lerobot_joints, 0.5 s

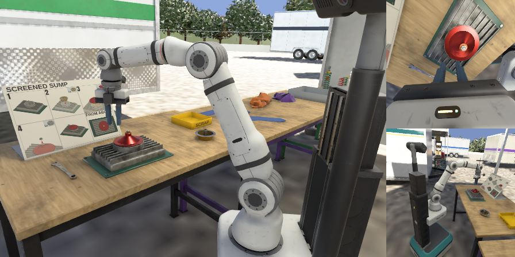R joints 24 23 76 0 81 66, 572 -234 160, 0 0 -100, -100 2 0, 24. Torso joints 302. Base. Camera 213 685 461, 7 -94 -32, -100 -8 3
{"j1.pos": 24.5, "j2.pos": 23.1, "j3.pos": 76.2, "j4.pos": -0.2, "j5.pos": 80.7, "j6.pos": 66.5, "grip.pos": 22, "t1.pos": 301.6, "forward.pos": 0.0, "left.pos": 0.0, "turn_left.pos": 0.0}

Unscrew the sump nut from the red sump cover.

{"j1.pos": 28.7, "j2.pos": 20.2, "j3.pos": 82.4, "j4.pos": -0.1, "j5.pos": 77.4, "j6.pos": 93.6, "grip.pos": 22, "t1.pos": 301.6, "forward.pos": 0.0, "left.pos": 0.0, "turn_left.pos": 0.0}
